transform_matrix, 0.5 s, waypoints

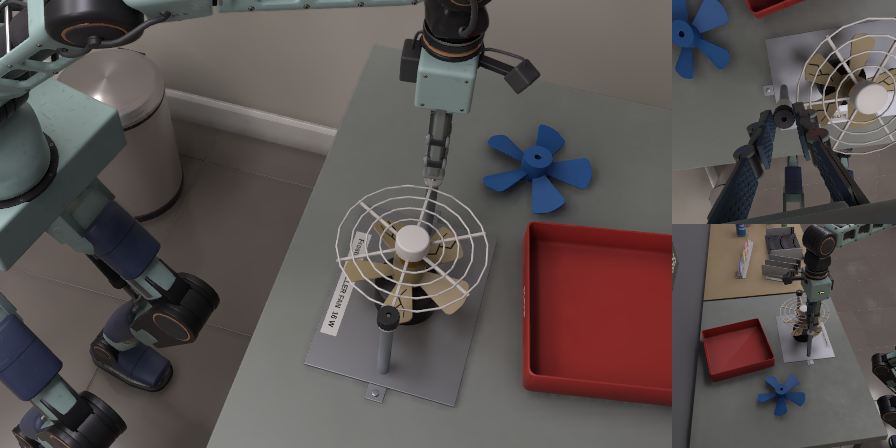R 573 218 170, 1 0 -100, 34 -94 1, 24. Base. Camera 822 -453 1018, -29 50 -82, 86 51 0
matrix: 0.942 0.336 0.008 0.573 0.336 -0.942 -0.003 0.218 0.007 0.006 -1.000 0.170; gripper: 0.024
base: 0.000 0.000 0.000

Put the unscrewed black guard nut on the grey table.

matrix: 0.796 -0.605 0.004 0.528 -0.605 -0.796 -0.007 0.247 0.008 0.003 -1.000 0.152; gripper: 0.015
